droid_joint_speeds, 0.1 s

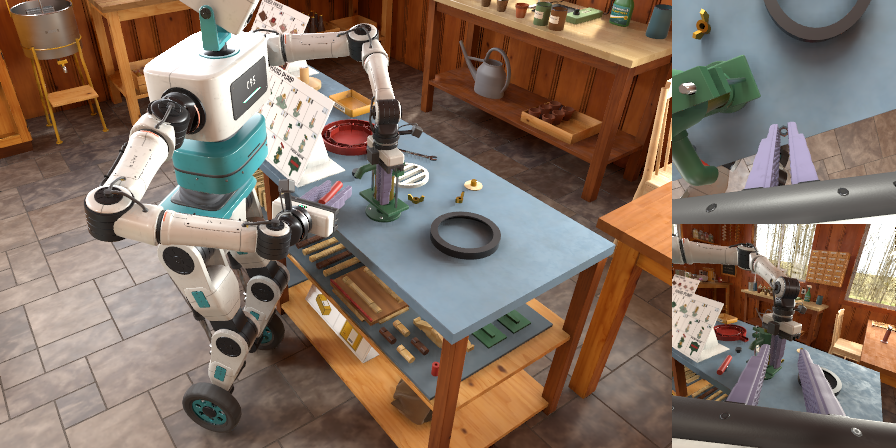R joints 65 81 -75 99 -10 62 -96, 443 -219 337, 16 98 -14, 99 -16 0, 40. L joints 97 19 -108 87 -82 75 106, 482 67 142, -1 0 -100, 64 -76 -1, 12. Torso joints 384. Base. Camera 785 -1251 1037, -26 77 -59, 95 31 -1

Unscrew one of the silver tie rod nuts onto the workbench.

[0.00, 0.00, 0.00, 0.00, 0.00, 0.00, 0.00, 0.69, -0.38, -0.23, -0.16, -0.25, -0.26, -0.29, -0.01, 1.00, 0.000, 0.000, 0.000, 0.00]
